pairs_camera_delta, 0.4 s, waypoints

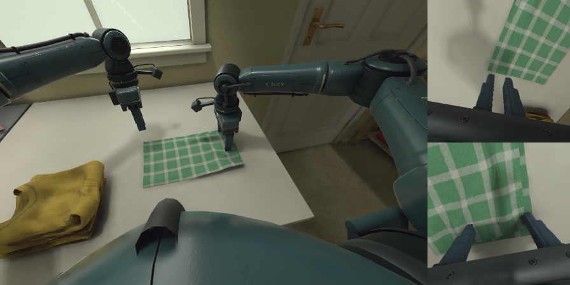R 36 -16 561, 0 66 75, -23 -73 64, 80. L -220 -55 496, 4 79 62, 39 56 -74, 16. Base. Head -14 48. Camera 1223, 0 -66 -75

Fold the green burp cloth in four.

R: position x=+0 y=-4 z=-4 rotation rx=-0.5 ry=+0.3 rz=+0.4 grip=+4 | L: position x=+4 y=+1 z=-2 rotation rx=+1.0 ry=-1.4 rz=-0.8 grip=+17 | base forward=+0 left=+0 turn_left=+0.0
